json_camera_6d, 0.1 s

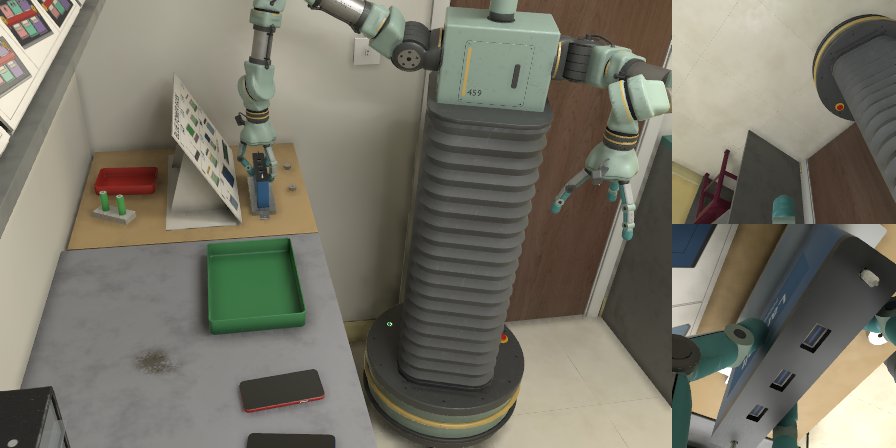R -209 -147 1768, -4 84 54, 98 -7 17, 62, tips 0 -20 148, 42 25 147, -42 25 147. L 525 -25 1303, -3 84 55, -99 -11 11, 142, tips 0 82 147, 71 -41 147, -71 -41 147. Base. Camera 929, 3 -84 -54
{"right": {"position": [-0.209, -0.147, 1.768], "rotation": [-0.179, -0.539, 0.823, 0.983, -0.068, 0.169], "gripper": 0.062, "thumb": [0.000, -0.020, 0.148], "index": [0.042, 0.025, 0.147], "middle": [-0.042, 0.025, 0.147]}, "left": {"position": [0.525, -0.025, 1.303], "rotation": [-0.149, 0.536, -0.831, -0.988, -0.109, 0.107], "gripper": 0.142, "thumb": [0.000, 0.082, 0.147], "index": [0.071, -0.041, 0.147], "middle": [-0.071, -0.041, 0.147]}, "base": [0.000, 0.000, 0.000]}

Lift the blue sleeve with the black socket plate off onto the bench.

{"right": {"position": [-0.209, -0.148, 1.767], "rotation": [-0.179, -0.539, 0.823, 0.983, -0.068, 0.170], "gripper": 0.046, "thumb": [0.000, -0.011, 0.145], "index": [0.039, 0.019, 0.147], "middle": [-0.039, 0.019, 0.147]}, "left": {"position": [0.525, -0.025, 1.303], "rotation": [-0.149, 0.536, -0.831, -0.988, -0.109, 0.107], "gripper": 0.142, "thumb": [0.000, 0.082, 0.147], "index": [0.071, -0.041, 0.147], "middle": [-0.071, -0.041, 0.147]}, "base": [0.000, 0.000, 0.000]}
